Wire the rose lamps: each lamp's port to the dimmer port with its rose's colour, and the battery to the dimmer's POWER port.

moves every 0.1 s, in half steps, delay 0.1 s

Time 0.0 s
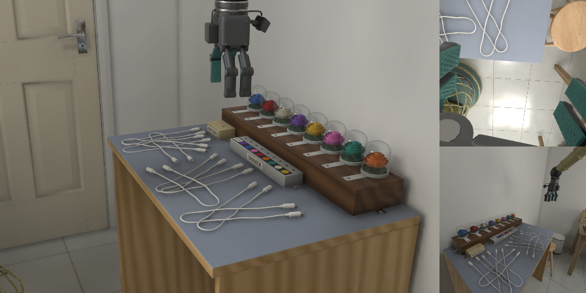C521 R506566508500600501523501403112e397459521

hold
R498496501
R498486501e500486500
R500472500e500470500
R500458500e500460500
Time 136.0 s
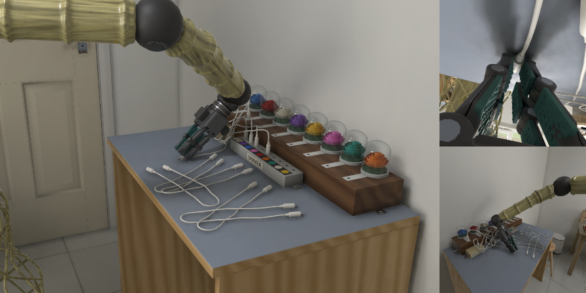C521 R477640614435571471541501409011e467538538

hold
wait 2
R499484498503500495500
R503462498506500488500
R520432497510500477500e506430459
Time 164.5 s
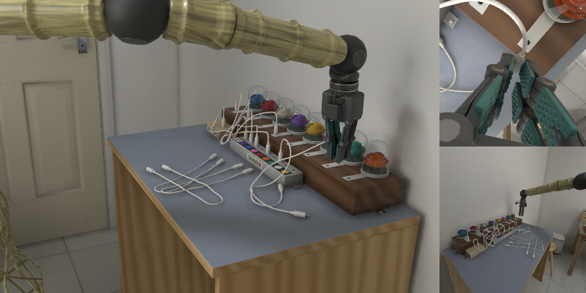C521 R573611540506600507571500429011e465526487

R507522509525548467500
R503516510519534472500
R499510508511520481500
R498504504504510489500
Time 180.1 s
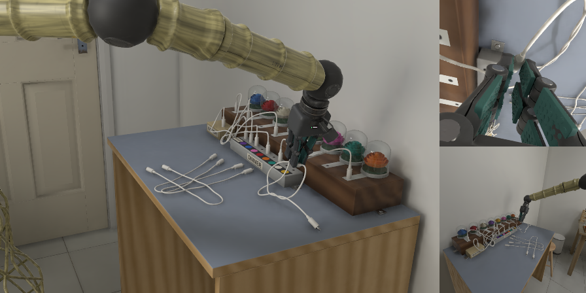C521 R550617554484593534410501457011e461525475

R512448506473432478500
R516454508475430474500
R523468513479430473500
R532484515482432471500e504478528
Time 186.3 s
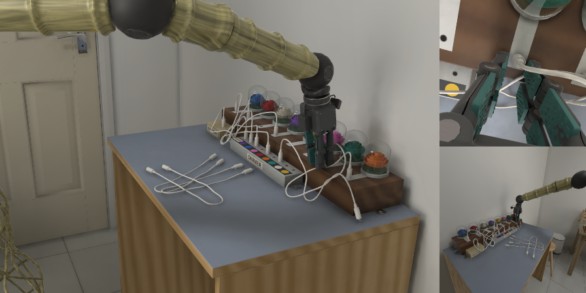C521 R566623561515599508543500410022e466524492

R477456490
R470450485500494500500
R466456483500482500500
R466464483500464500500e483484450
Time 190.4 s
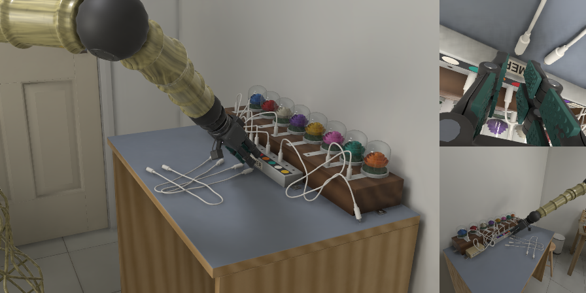C521 R522634590552571547434499575022e458529467

R498526501
R498518501
R498514501
hold
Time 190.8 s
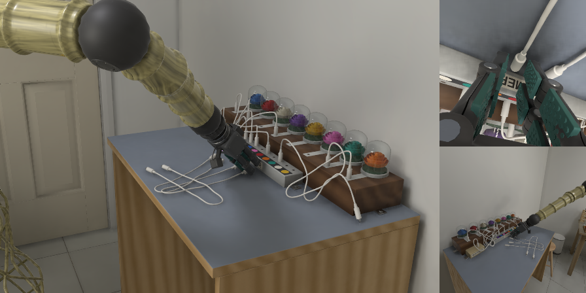C521 R522639590553571547434499575022e458534468

hold
R500504500500502500500
R500504500500502500478
hold
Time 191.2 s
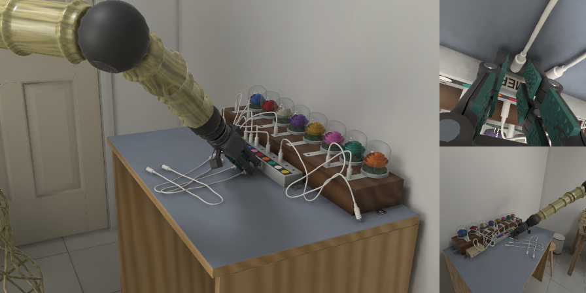C521 R522639590553571547434500575022e458534468

hold
hold
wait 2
R500498503497500502500
R500488503495500507500e508472517
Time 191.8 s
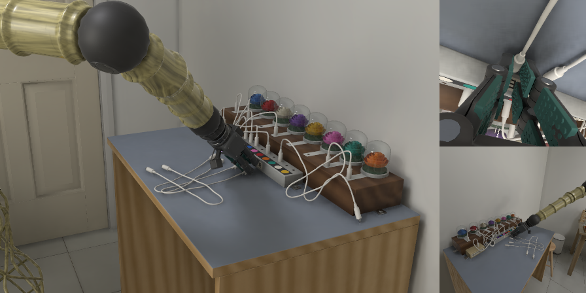C521 R522639590553571547434500575011e458535468

R502474506491506512500
R499464506488518514500
R499456508486538518500
R499456511486556521500
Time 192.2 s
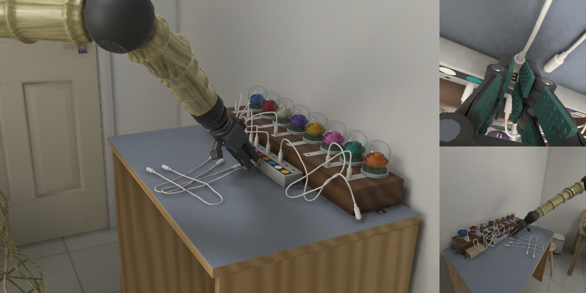C521 R522635591550577540439499579011e460525473

R501456514489568521500e519464576
R503458513492574522500e517476573
R505460506493574523500e513482566
R507458502497574525500e510482558
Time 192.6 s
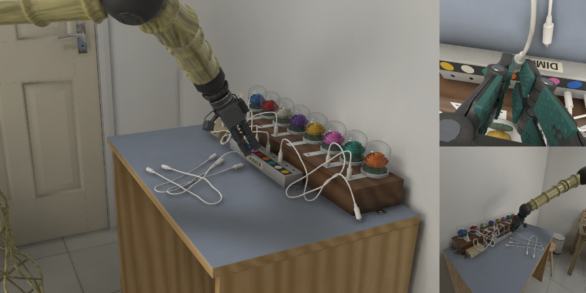C521 R522627593549586514475499597011e464517488

R509458498501574524500e507492545
R511460494504576522500e506500533
R513464487509576521500e504502522
R517470479510574520500e501506504
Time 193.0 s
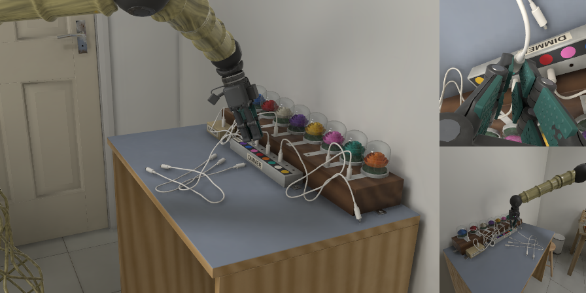C521 R524617592530595488537499593011e466515497

R515476470514574517500e500510490
R516484465517574515500e497514474
R519492462520574512500e495520461
R519500462521572511500e494522457
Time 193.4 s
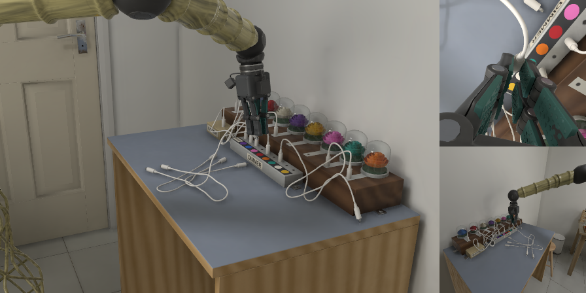C521 R528612587510599487581499558011e466517495

R523506467522572508500e494520459
R526512475522572506500e491520459
R526518482523572500500e492524461
R527520489523574497500e490524457
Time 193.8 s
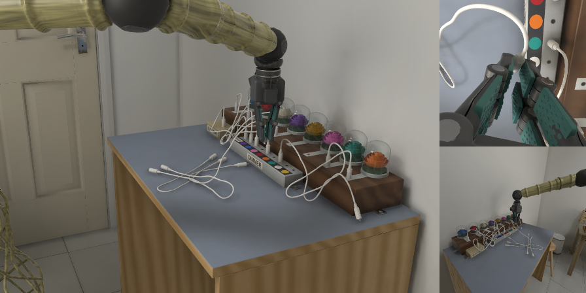C521 R532613580500600500599500513011e464521487

R523522497523574494500e490520462
R520524502523572490500e492510471
R519524508520572487500e493502478
R516524510519572485500e496502485
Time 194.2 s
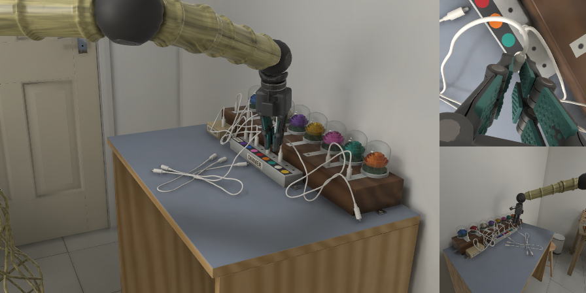C521 R538618578507599515591500458011e462525479

R514520512516568485500e499496496
R509520511512560486500e502496506
R505514509507542489500
R503508508504526492500
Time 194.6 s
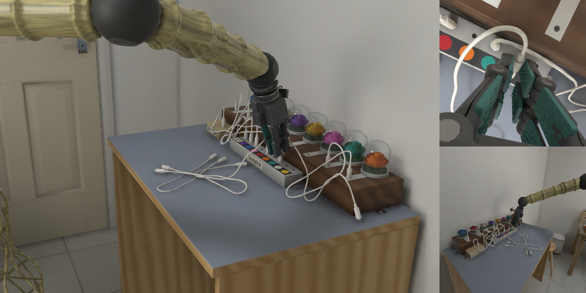C521 R542623580528594519554500416011e462525478

R501502504502514496500
hold
hold
R500500500
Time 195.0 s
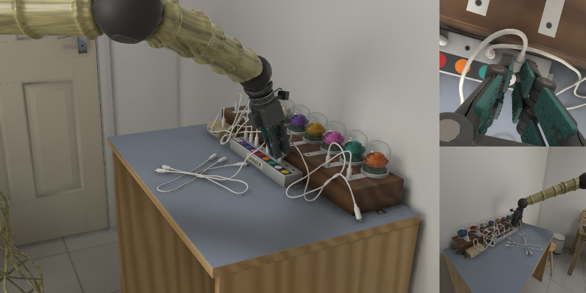C521 R542624581534593517543501410011e462524479

R500502500
R505516503
R511530507
R515528509
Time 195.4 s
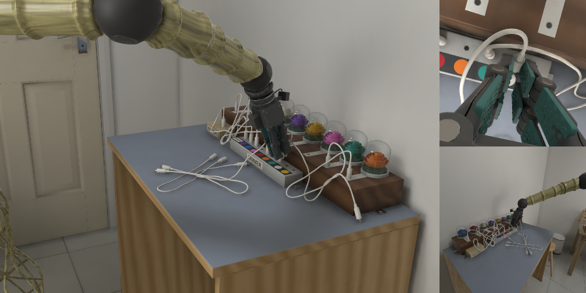C521 R543626581534593517543501410011e462525480

R517516509e506516518
R511512507e504516512
R502516503e502514506
R498514501
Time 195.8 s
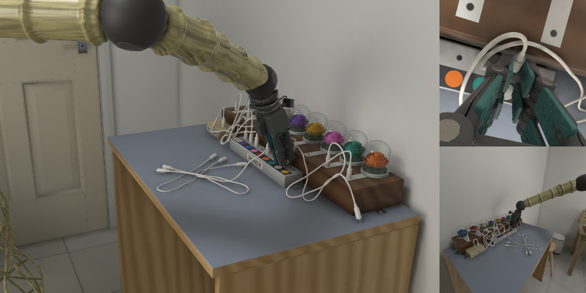C521 R546630583534593517543501410011e464528483

R497514500498500504500
R496508498493500511500
R492502496489500519500
R488500494488500524500
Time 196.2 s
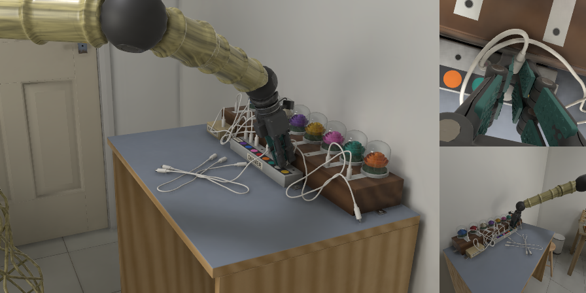C521 R546631583532594515543500410011e464529485

R485500494488500524500
R485502494489500521500
R488504494490500520500
hold
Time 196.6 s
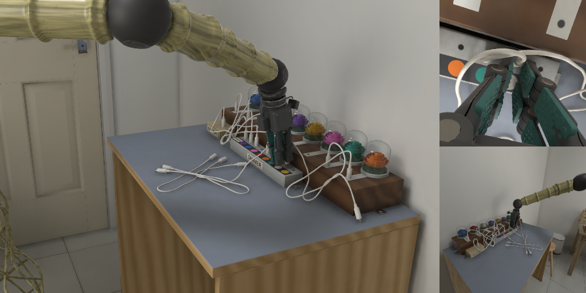C521 R544630582518598509543500410011e465528490

hold
hold
hold
hold
